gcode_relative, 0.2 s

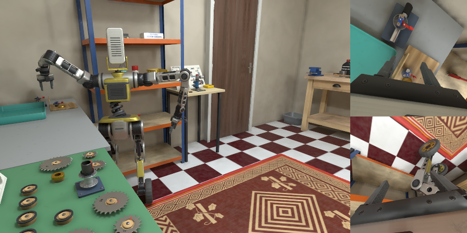R 62 -414 602, 14 31 -94, -91 40 0, 110. L 222 605 979, 29 14 -95, 65 -76 8, 66. Base. Camera -1733 -201 1244, 95 -13 -28, -14 -99 -2

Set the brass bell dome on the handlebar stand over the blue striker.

T2 G91 G1 X-25.9 Y-45.3 Z-16.2 A-2.7 B4.3 C3.5 S75.5
